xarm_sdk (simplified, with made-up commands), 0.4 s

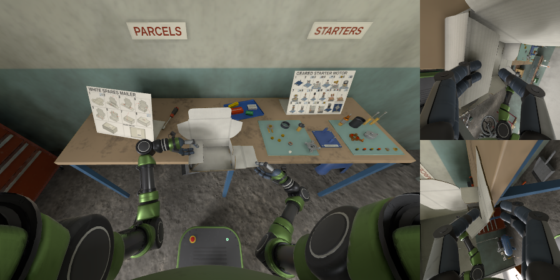R 471 -276 858, 63 73 -26, -17 -20 -96, 36, tips 0 -27 146, 12 26 146, -12 26 147. L 529 88 958, 24 -72 -65, 13 -64 75, 29, tips 0 24 146, 12 -23 147, -12 -22 147. Base. Head 0 53. Camera 105 -1 1590, 61 0 -79, 0 -100 0
right.set_servo_cartesian([470.9, -275.8, 858.4, -105.2, -0.1, -40.7])
right.set_gripper_position(242)
right.move_thumb(0.0, -27.2, 145.9)
right.move_index(11.5, 26.1, 146.5)
right.move_middle(-11.5, 25.6, 147.2)
left.set_servo_cartesian([529.5, 88.0, 957.6, 130.9, -3.5, 15.3])
left.set_gripper_position(199)
left.move_thumb(0.0, 23.8, 145.5)
left.move_index(11.5, -23.2, 147.0)
left.move_middle(-11.5, -22.2, 146.6)
base.move(0.0, 0.0, 0.0)
head.move(0.0, 52.6)

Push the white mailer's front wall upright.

right.set_servo_cartesian([418.4, -262.3, 862.2, -107.4, -3.7, -37.3])
right.set_gripper_position(245)
right.move_thumb(0.0, -27.3, 145.9)
right.move_index(11.5, 26.0, 146.5)
right.move_middle(-11.5, 25.8, 147.1)
left.set_servo_cartesian([529.1, 86.8, 949.2, 130.0, -3.3, 15.3])
left.set_gripper_position(274)
left.move_thumb(0.0, 23.7, 145.8)
left.move_index(11.5, -22.9, 147.0)
left.move_middle(-11.5, -44.5, 148.1)
base.move(0.0, -0.1, 0.0)
